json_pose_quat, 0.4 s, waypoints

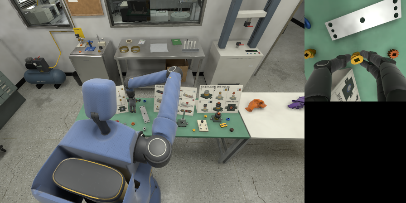R 655 158 842, 0 0 -100, -98 -18 0, 24, tips 0 -23 176, 15 23 178, -15 25 178. Base. Camera -201 -302 2012, 64 19 -74, 25 -97 -3
{"arm": {"position": [0.655, 0.158, 0.842], "rotation": [0.001, -0.769, 0.640, -0.001], "gripper": 0.024, "thumb": [0.000, -0.023, 0.176], "index": [0.015, 0.023, 0.178], "middle": [-0.015, 0.025, 0.178]}, "base": [0.000, 0.000, 0.000]}

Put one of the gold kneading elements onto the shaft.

{"arm": {"position": [0.645, 0.024, 0.922], "rotation": [-0.005, -0.858, 0.514, 0.006], "gripper": 0.009, "thumb": [0.000, -0.015, 0.174], "index": [0.015, 0.017, 0.176], "middle": [-0.015, 0.019, 0.176]}, "base": [0.000, 0.000, 0.001]}
